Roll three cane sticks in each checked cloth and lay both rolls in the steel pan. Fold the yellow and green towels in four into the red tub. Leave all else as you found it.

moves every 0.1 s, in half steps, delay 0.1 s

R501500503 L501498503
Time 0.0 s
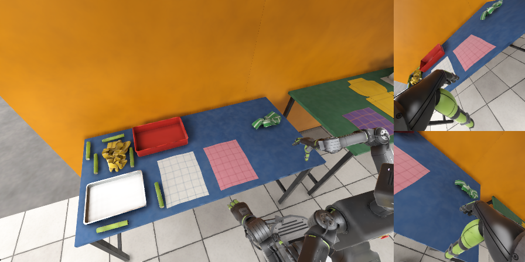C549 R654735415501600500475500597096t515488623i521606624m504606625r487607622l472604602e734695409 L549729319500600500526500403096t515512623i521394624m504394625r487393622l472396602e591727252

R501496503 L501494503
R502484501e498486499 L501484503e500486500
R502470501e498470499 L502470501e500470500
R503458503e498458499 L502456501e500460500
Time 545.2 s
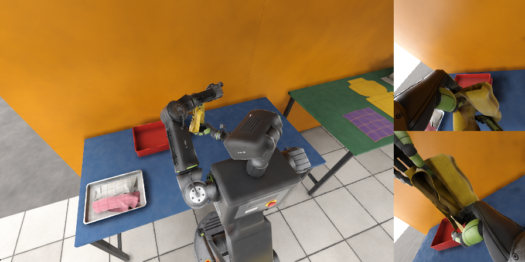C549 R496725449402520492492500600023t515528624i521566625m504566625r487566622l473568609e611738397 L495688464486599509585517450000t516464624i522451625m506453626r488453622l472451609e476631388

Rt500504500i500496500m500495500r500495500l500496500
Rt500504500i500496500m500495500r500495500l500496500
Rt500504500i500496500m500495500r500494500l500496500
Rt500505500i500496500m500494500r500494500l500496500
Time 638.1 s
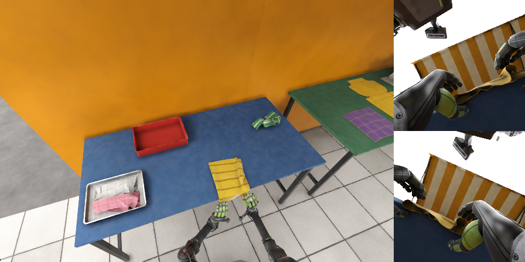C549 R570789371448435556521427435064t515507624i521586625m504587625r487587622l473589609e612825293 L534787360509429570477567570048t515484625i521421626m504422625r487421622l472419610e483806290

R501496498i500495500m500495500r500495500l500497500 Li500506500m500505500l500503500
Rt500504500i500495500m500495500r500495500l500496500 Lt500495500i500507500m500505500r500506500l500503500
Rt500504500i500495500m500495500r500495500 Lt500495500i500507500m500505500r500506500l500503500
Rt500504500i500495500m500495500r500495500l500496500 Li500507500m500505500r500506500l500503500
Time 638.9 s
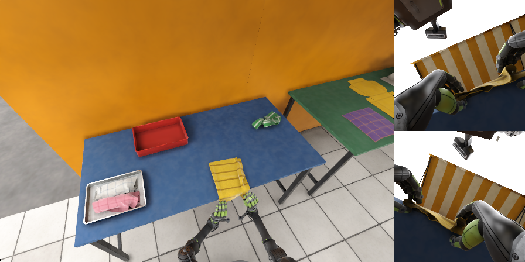C549 R570788371448435556521427435041t515517625i521573625m504574625r487574622l473579610e612825293 L534787360509429570477567570019t515470625i521438626m504434625r487437622l472428610e483806290

Rt500504500i500495500m500495500r500495500l500497500 Lt500495500i500507500m500505500r500506500l500505500
Rt500505500i500495500m500495500r500495500l500497500 Lt500495500i500507500m500505500r500506500l500505500
Rt500505500i500495500m500495500r500495500l500497500 Lt500494500i500508499m500505500r500506499l500506500
Rt500505500i500495500m500495500r500495500l500497500 Lt500494500i500508498m500505500r500506499l500506500
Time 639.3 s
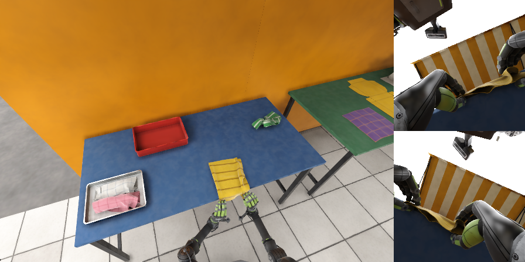C549 R570788371448435556521427435029t515523625i521566625m504567625r487567622l473575610e612825293 L534787360509429570477567570005t515464625i522447626m504441625r487445622l472434610e483806290

Rt500505500i500495500m500495500r500495500l500496500 Lt500494500m500505500r500506500l501506500
Rt500505500i500495500m500495500r500495500 Lt500492499m500506499r501505500l501506500
Rt500505500i500495500m500495500r500495500l500496500 Lt500496498i499502499m500506499r501505500l500506500
Rt500505500i500495500m500495500r500495500l500495500 Lt500496498m500506499l500506500
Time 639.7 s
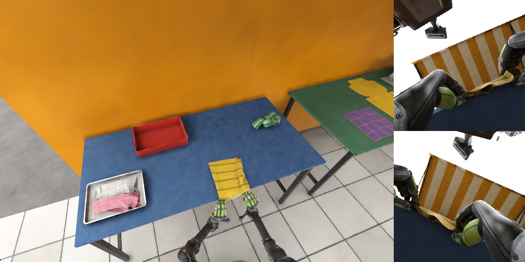C549 R570788371448435556521427435017t515528625i521560625m504561625r487561622l473571610e612825293 L534787360509429570477567570001t515463626i522448626m504445626r488451622l472442610e483806290

Rt500505500i500495500m500495500r500494500 Lm500506499l500506500
Rt500505500i500495500m500495500r500494500l500495500 Li499502499m500506499l500506499
Rt500505500i500495500m500495500r500494500l500494500 Lt501487496i499506498m501503498l500506499
Rt500505500i500494500m500495500r500494500l500494500 Lt503474490i499513495m501506496
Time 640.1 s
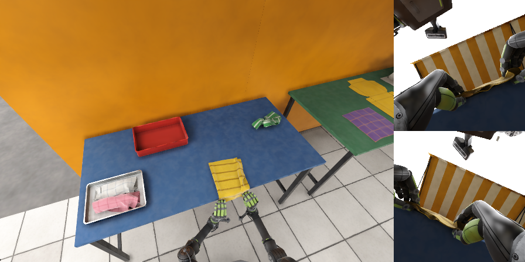C549 R570788371448435556521427435007t515533625i521555626m504556625r487555622l472566610e612825293 L534787360509429570477567570001t515464625i521448626m503449626r488452622l472448609e483806290

Rt500505500i500494500m500495500r500494500l500494500 Lt505463482i498519491m501509494
Rt500506500i500494499m500495500r500494500l500494500 Lt505461480i498520490m501511494
Rt500507499i500494498m500494499l500494500
Rt500506498m500498498l500491500 Lt504464482i497519491m501510495
